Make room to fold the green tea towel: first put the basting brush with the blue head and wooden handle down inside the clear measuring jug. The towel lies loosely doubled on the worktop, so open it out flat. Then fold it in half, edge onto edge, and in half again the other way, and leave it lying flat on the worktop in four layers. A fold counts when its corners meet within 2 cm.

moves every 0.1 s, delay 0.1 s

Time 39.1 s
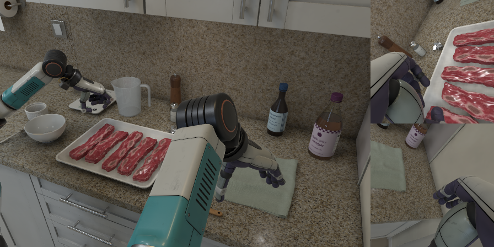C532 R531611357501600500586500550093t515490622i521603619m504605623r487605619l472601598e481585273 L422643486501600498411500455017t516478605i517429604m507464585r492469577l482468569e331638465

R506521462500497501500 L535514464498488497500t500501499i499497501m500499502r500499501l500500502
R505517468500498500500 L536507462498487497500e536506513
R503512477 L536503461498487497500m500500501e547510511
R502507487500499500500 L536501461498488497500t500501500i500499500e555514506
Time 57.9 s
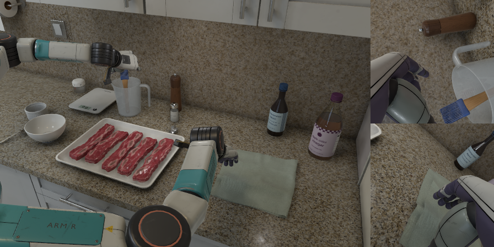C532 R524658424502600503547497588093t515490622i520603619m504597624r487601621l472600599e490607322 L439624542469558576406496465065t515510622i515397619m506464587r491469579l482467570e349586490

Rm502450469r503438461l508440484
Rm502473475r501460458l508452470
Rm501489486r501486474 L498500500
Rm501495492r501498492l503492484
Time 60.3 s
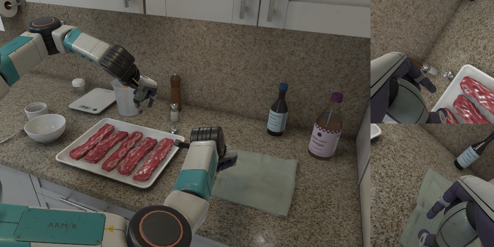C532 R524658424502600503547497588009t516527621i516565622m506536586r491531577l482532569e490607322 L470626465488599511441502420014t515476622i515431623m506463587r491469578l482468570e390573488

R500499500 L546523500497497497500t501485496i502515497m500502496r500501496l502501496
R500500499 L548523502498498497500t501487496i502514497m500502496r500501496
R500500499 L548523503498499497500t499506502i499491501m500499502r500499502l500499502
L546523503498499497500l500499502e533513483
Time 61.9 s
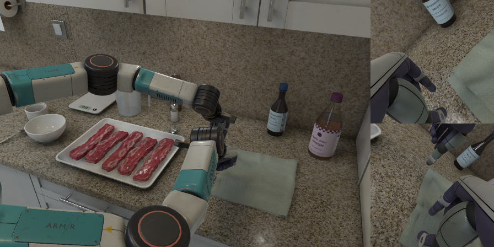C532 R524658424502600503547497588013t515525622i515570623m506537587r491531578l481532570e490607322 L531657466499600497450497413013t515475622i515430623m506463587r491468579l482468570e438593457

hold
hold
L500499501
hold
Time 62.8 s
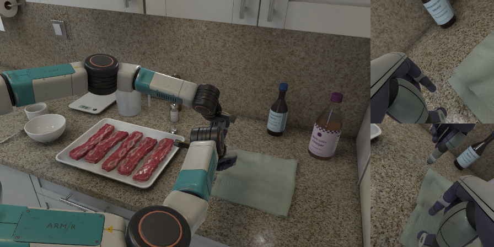C532 R524658424502600503547497588013t515525622i515570623m506537587r491531578l481532570e490607322 L531656466499600498449497414013t515475622i515430623m506463587r491468579l482468570e438593458

L499498500
Re501503499 Le500500501
Re502505499 Le501501501
Re502506499 Le500504502
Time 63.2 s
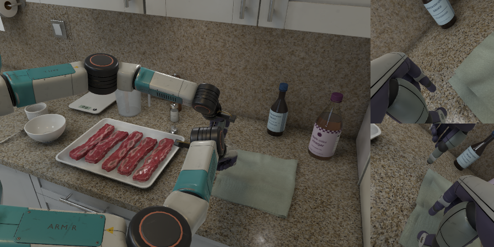C532 R524658424502600503547497588013t515525622i515570623m506537587r491531578l481532570e490608322 L531656467499600498450497414013t515475622i515430623m506463587r491468579l482468570e438593458

R499496500e502505499 L499498500e500505502
Re503506499 L500498500500500500500e500505502
R501499499e503507498 L502499499e501506502
Re503508498 Le501508502
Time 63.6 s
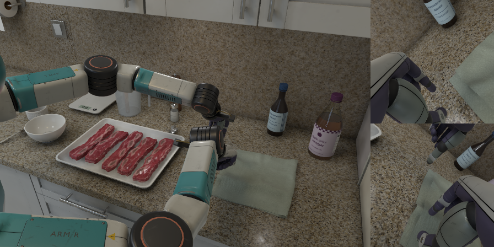C532 R524658424502600503547497588013t515525622i515570623m506537587r491531578l481532570e491610322 L531656467499600498450497414013t515475622i515430623m506463587r491468579l482468570e437595459

Re503508499 Le500508503
Re504509499 Le499508504
Re504510499 L499499500e499509505
Re504511500 Le499510505
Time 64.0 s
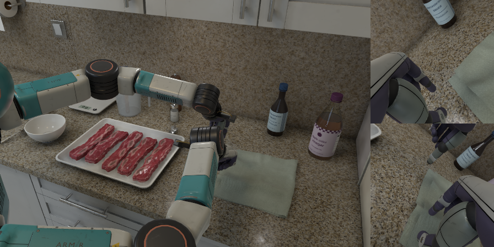C532 R524657424502600503547497588013t515525622i515570623m506537587r491531578l481532570e492614321 L531656467499600498450497414013t515475622i515430623m506463587r491468579l482468570e438598461

Re504511500 L499498500e499510504
Re504511500 Le500510504
Re504511500 L500498500e500510504
R500499500e504511501 L500499500e500511503
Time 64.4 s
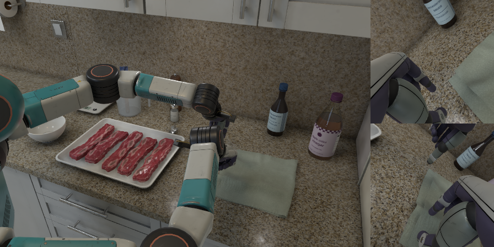C532 R524657424502600503547497588013t515525622i515570623m506537587r491531578l481532570e494619321 L531656467499600498450497414013t515475622i515430623m506463587r491468579l482468570e437603463

Re504510501 Le500510503
Re504510501 Le501510503
Re504511501 Le501511503
Re504510501 L499498499e501510503
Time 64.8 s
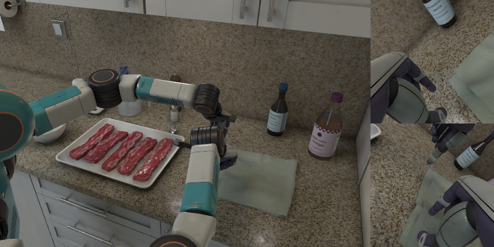C532 R524657424502600503547497588013t515525622i515570623m506537587r491531578l481532570e496624322 L531656467499600498450497414013t515475622i515430623m506463587r491468579l482468570e438608464

R500499500e504510501 Le501510502
R500500501e504510502 Le501510503
Re504511502 Le501511503
Re504511502 Le501511503
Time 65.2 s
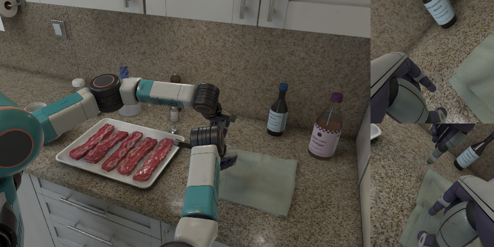C532 R524657424502600503547497588013t515525622i515570623m506537587r491531578l481532571e498628322 L531656467499600498450497414013t515475622i515430623m506463587r491468579l482468570e438612465

Re504510502 L500500500e501510502
R500500500e504510502 Le501510502
Re504511502 Le502511502
R500499499e504510501 L500500499e502510501
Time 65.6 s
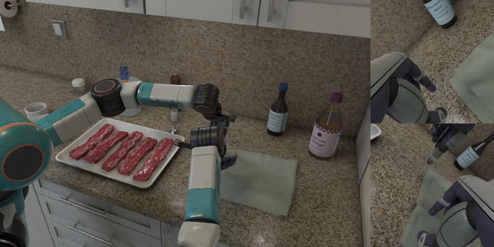C532 R524658424502600503547497588013t515525622i515570623m506537587r491531578l481532570e500633323 L531656467499600498450497414013t515475622i515430623m506463587r491468579l482468570e439617466

Re503508501 Le502508501
R499500499e502506501 Le501506501
R499500500e502504501 Le501504501
Re502504502 L499501500
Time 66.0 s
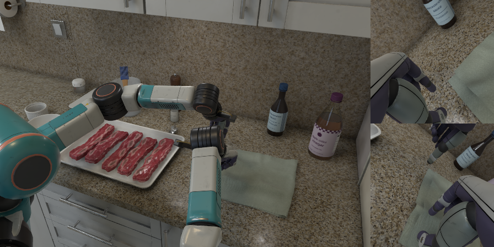C532 R524657424502600503547497588013t515525622i515570623m506537587r491531578l481532571e501637324 L531656466499600498450498414013t515475622i515430623m506463587r491468579l482468570e439620466

R500501500
R499499500 L499499500
hold
L501502499
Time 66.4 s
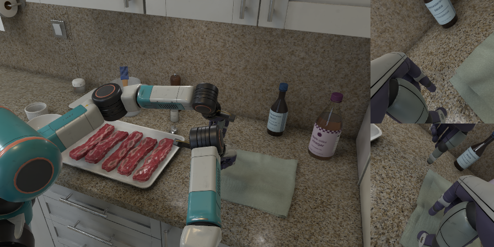C532 R524657424502600503547497588013t515525622i515570623m506537587r491531578l481532571e501638324 L531656467499600498450498413013t515475622i515430623m506463587r491468579l482468570e439621467

L501501499
hold
hold
R500505501 L506506502
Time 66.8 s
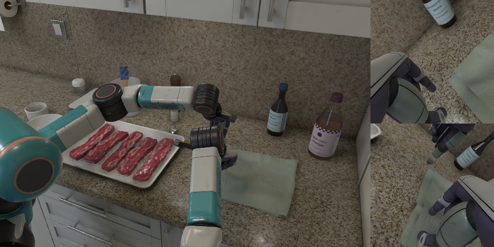C532 R524658424502600503547497588013t515525622i515570623m506537587r491531578l481532570e501638324 L531656466499600498450497414013t515475622i515430623m506463587r491468579l482468570e440621466

R500510503 L513512505
R500515505 L519517508
R500517505 L522519508
R500514504 L519517507
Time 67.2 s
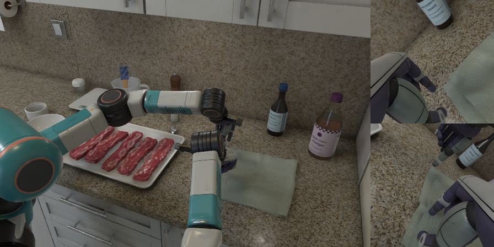C532 R524663426502600503547497588013t515525622i515570623m506537587r491531578l481532571e502640325 L538662469498600498450497414013t515475622i515430623m506463587r491468579l482468570e443624463

R500510503501501500500 L514512504
R499505501 L507505502
R499501500500500500500
hold
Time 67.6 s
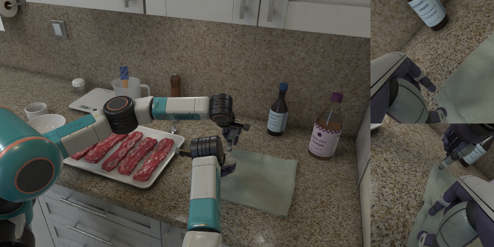C532 R525666427502600503548496588013t515525622i515570623m506537587r491531578l481532571e502642325 L543666471498600498450497414013t515475622i515430623m506463587r491468579l482468570e449628458

hold
hold
L499499500
hold
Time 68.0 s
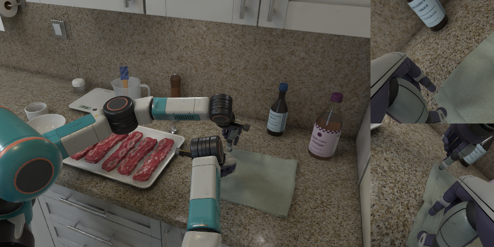C532 R524666426502600503548496588013t515525622i515570623m506537587r491531578l481532571e502642325 L543666470499600498450497414013t515475622i515430623m506463587r491468579l482468570e449628458

R499500502
hold
L499499500
hold
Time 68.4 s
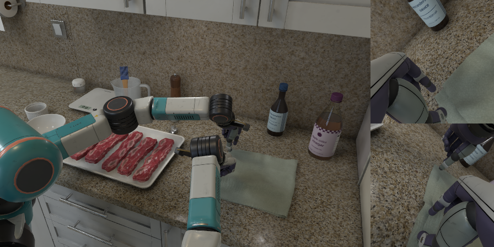C532 R524666427502600503547496588013t515525622i515570623m506537587r491531578l481532571e502642325 L543666471499600498450497413013t515475622i515430623m506463587r491468579l482468570e449628458

hold
R501506498 L499506497
R501512497 L498512496
R501514497 L498514498
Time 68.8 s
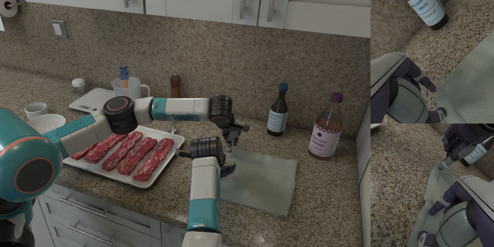C532 R525668426502600503547496588013t515525622i515570623m506537587r491531578l481532571e502643325 L543668470499600498450497414013t515475622i515430623m506463587r491468579l482468570e448629458

R500511499 L498511499
R500509499 L498509499
R500507499 L499507500
R500504500 L500504500
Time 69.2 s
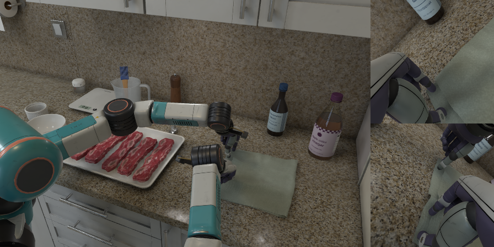C532 R525673426502600503547496588013t515525622i515570623m506537587r491531578l481532571e502646324 L542673470499600498450497414013t515475622i515430623m506463587r491468579l482468570e448631460

Lt500498500i500498500
Lt500494499i500502500m500501499r500501498
Lt501489497i501507499m500502496r500501496l501500497
Lt501487496i501511498l502501496
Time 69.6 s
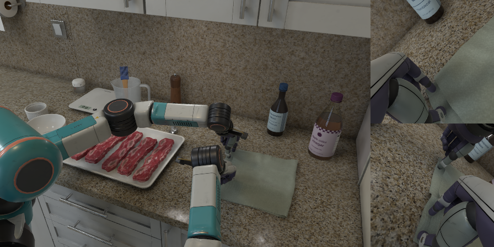C532 R525673426502600503547496588013t515525622i515570623m506537587r491531578l481532571e502646324 L542674470499600498450498413009t515471621i515431623m506464586r491469578l482468570e448632460

Lt501492498i501508499m500502496r500501496
Lt500499500i500501500m500502496r500501496l502501496
Lt500503502i500497501m501502496r500501496l501501496
Lt499504502i499496501m501501496r500501496
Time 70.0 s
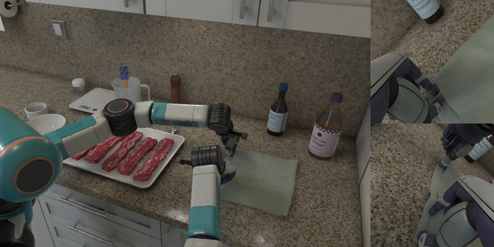C532 R525673426502600503547496588013t515525622i515570623m506537587r491531578l481532571e502646324 L542674470499600498450498414000t516463619i516439621m506466581r492470574l484469564e448632460

Li499495501r500501496l500499499
R499501500 Li499496501r500500497l500499501
Lm499499501r500500499l500499503
Rt500501500i500498500 Lm499499503r500499501l500499504
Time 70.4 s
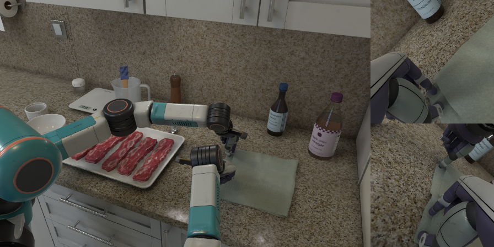C532 R525673426502600503547496588013t515525622i515570623m506537587r491531578l481532571e502646324 L542674470499600498450498413000t515466621i516436622m507467578r492471571l483469562e447632460

Rt500504500i500493499 L500500499t501491497i501509498r500500502
R501500500t500505500i500492499 L499500497t502479492i503521494m501500500r500500499l500500501
R502500501t500505500i500495499 L498500496t504470485i506532487m500501496r500501496l501500498
R501500502t500504500i500499500 L497499497t504473486i506528486l501500496
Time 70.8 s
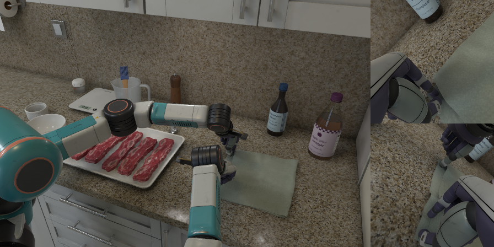C532 R525673426502600503547497588006t515529622i516564622m506537587r491531578l481532571e502646324 L542674469499600498450497414000t516458619i517444621m507466580r492470572l483469564e448632460

R500500502t500504500 L497499497t504472485i506529485m500501496r500501496l501500496
R500500502t500504500 L497499497m500501496r500501496l501500496
R500500502t500504500i500498500 L497499497t504472485i506530485m501501496r500501496
R500500502t500504500i501496499 L497499496i506531484m500501496r500500496l500500498
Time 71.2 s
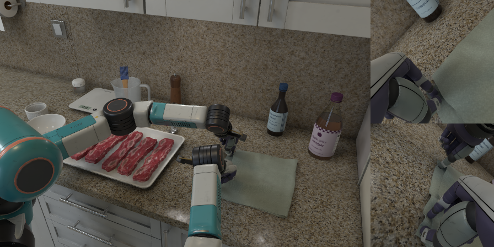C532 R525673427502600503547496588001t515534622i516564622m506537587r491531578l481532571e502646325 L541674468499600498450497414000t516456619i517443621m507467575r492471568l483469559e447632461

R501500502t500504500i501495499 L498499496t504472484m500501496r500500497
Rt500504500 L498499496i506532484m500500496r500500497
Rt500504500i499504501 L498499497
Rt500504500 Lt504472483i506532483l501500500
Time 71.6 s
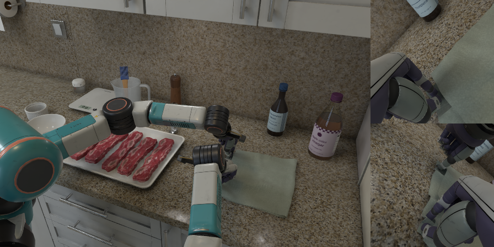C532 R526674428502600503547496588000t515539622i516559622m506537587r491531578l481532571e502646325 L540674466499600498450497414000t516455619i517443621m507467571r492472565l483469557e446632462

R500499500t500504500i499503501 Lt504471483i506533483
Rt500504500i500497500
Rt500505499i501496499
R499499500t500506499i501495499 Lt505470482i506533482
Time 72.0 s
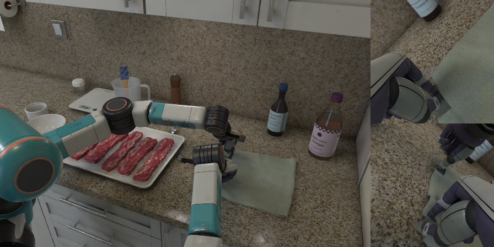C532 R526673428502600503547496588000t515541623i516561622m506537588r491531578l481532571e502646326 L540674466499600498450497414000t515455620i517443621m507467570r492472564l483469557e446631462

hold
R499499500i499504501
Rt499506499 Li506533482
R500500500i500501500 L500500500
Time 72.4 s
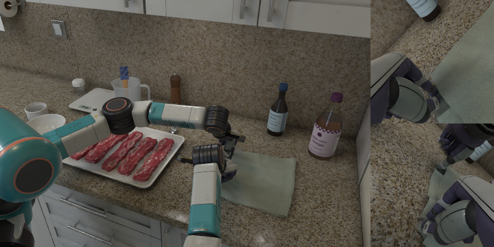C532 R526673427502600503548496588000t516542623i516561622m506538588r491531578l481532571e501646325 L540673466499600498450497414000t514455620i517444621m507467570r492472564l483469557e446631462

R499500501i500496499 L499499501
Ri500497500
Ri499503501
Ri499503501
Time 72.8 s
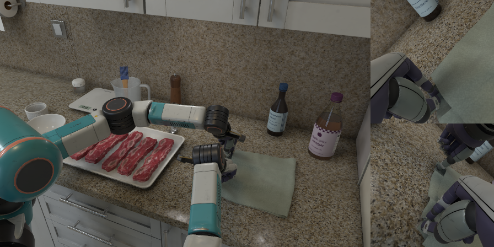C532 R526673428502600503547496588000t516542624i516560622m506538588r491531578l481532571e502646326 L540673466499600498450497413000t514455620i517444621m507467570r492472564l483469557e446631462

R500500499i500499500
R500500499i500496499 L500500499
Ri500495499 L500499499
Rt499502498i500497499 L500494499
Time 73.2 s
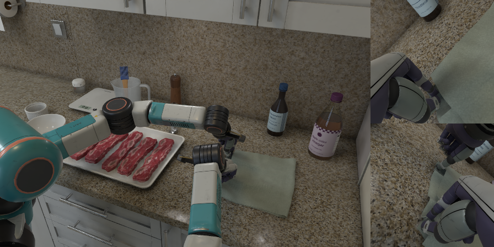C532 R526673428502600503547496588000t516542623i516559622m506538588r491531578l481532571e502646326 L540674466499600498450497414000t514455620i517444621m507467570r492472564l483469557e446631462

L500489500
R500499500 L500488500e499492498
Rt499501499i499505501 L500490500e499492498
Ri499506501 L500493500
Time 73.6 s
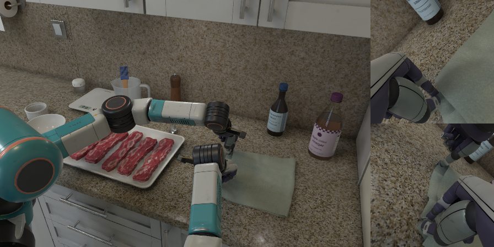C532 R526673428502600503547496588000t516541623i516558621m506538587r491531578l481532571e502646326 L540670466499600498450497414000t514455620i517444621m507467570r492472564l483469557e446629461

L499497500
Rt499501499
Ri500502500
Rt499500500
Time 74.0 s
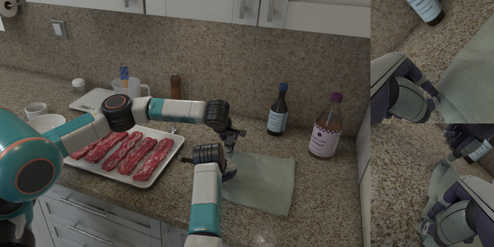C532 R526673428502600503547496588000t516541622i516564622m506537587r491531578l481532571e502646326 L540668466499600498450497414000t514455620i517444621m507467570r492472564l483469557e446628461

hold
R499500499t499500500i499502501
R499500499 L499500500
Rt501510496i501497499m500499499l501500499
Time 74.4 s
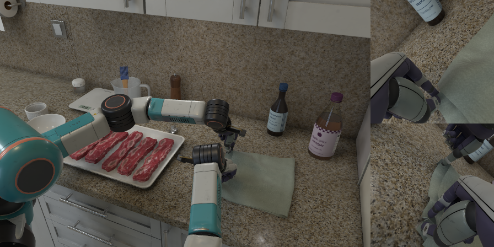C532 R526673428502600503547496588000t515540622i515566623m506537587r491531578l481532571e502646326 L540668466499600498450497413000t514455620i517444621m507467570r492472564l483469557e446628461

Rt502524489i503481495m500498496r500499496l502500497
Rt504533481i505469489l502499496
R500499499t504530481i505472488m501498496r500499496l502499496 L500499498
Rm501498496r500499496l502499496
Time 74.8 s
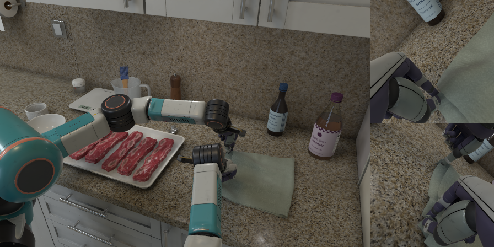C532 R526673428502600503547496588000t517546620i517560622m506537586r492530575l482531567e502646326 L540669466499600498450497413000t514455620i517444621m507467570r492472564l483469557e446628461

Rm501498496r500499496l502500496
Rm500498496r500499496l501500496
Rt503526484i504477491m500498496r500499496l501499496 L498499501
Rt497500499i503492498
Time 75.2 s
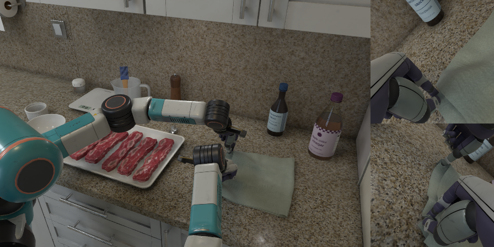C532 R526673428502600503547496588000t517546620i516560622m506537584r492529571l483531562e502646325 L540669466499600498450497414000t514455620i517444621m507467570r492472564l483469557e446628461

hold
L500499500
Ri503493499
hold
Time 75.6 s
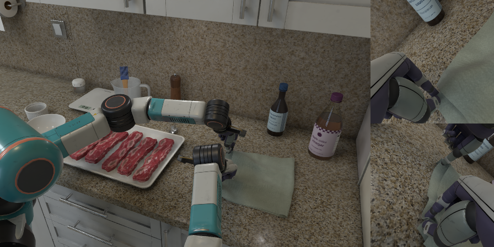C532 R526673428502600503547496588000t515542621i519557621m506536582r492529569l484529559e502646326 L540669466499600498450497414000t514455620i517444621m507467570r492472564l483469557e446628461

Ri501495499
hold
hold
hold
R497489500 L497490500500501499500
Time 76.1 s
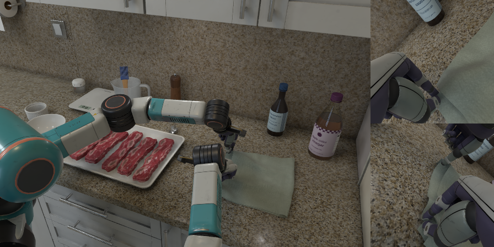C532 R526673428502600503547496588000t515542621i521555621m506536581r492529569l484529559e502646326 L540669466499600498450497414000t514455620i517444621m507467570r492472564l483469557e446628461

R494478500501500500500 L494479500501502498500
R487468498503501498500 L488469500504505495500
R484465495504503497500 L485466499506508493500
R482463495505503497500 L483466499506510491500e474485523
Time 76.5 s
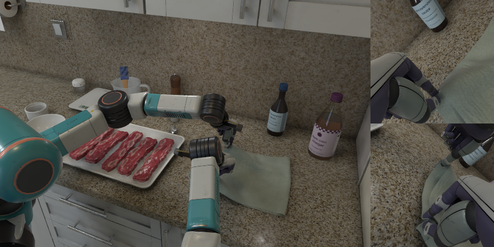C532 R523665427503600505548494588000t515542621i521555621m506536581r492529569l484529559e502642325 L538661466502600501446502416000t514455620i517444621m507467570r492472564l483469557e442625464

R480462494506502497500 L483466499507510491500e471486522
R481462493506503496500 L483467499507510491500e472489520
R481462493506503496500 L483466498507511490500e472491519
R481465493505503497500 L482468498507511490500e473492517
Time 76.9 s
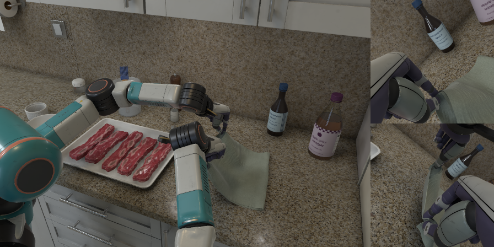C532 R515649425509599514551484584000t515542621i521555621m506536581r492529569l484529559e501635321 L531646466517598510436519426000t513455620i517444621m507467570r492472564l483469557e431619474

R481463493505503497500 L483467497507511491500
R479461493506502496500 L482465497507510491500
R479460494506502496500 L481464499507510490500
R479460495506503496500 L480463500507509490500
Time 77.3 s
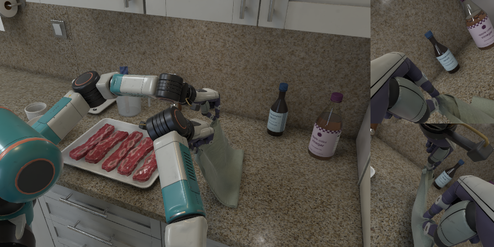C532 R507632423515596522553473580000t515542621i521555621m506536581r492529569l484529559e500628318 L524631465533593517429536440000t512456621i517445621m507467570r492472564l483469557e419616481

R477459496506502496500 L480462500507508491500t508468481e475493509
R477459496507502495500 L479461500507506491500e476492507
R477459497507501495500 L478460500507505492500e477493506
R477459498507501495500 L478461501506504492500e481494504
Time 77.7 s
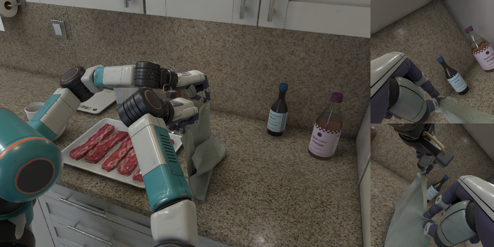C532 R498614421522592531554462575000t514542621i521556621m506536581r492529569l484529559e498618318 L515614465549585521429553454000t512457621i518447620m507467570r492472564l483469557e407614485

R477458498507501495500 L478460501506503492500t509467480e482494503
R477459498507501495500 L477460501506502493500e482493502
R477459499507501494500 L477459501506502493500i506530483
R477459500508501494500 L478459501506502493500
